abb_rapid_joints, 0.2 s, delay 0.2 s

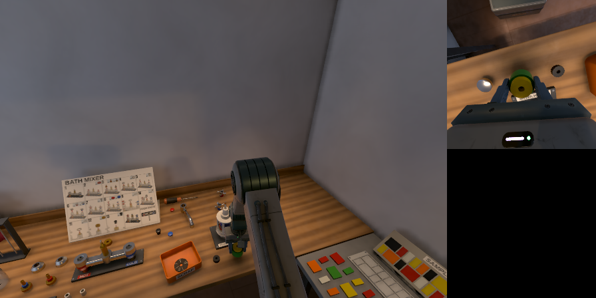R joints -1 49 -5 103 7 28 -6, 572 -20 54, 1 0 -100, 4 100 0, 51. Torso joints 595. Base. Camera 14 135 838, 88 -15 -45, -16 -99 0
MoveAbsJ [-1.2,49.2,-4.6,102.7,7.4,28.1,-6.0], vmax, fine, tool0;
g_MoveTo 50.7;
Set_torso [595.0];
Set_base [0.0,0.0,0.0];

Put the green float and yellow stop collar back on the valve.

MoveAbsJ [-3.6,40.3,-7.2,100.1,7.4,39.7,-5.8], vmax, fine, tool0;
g_MoveTo 44.8;
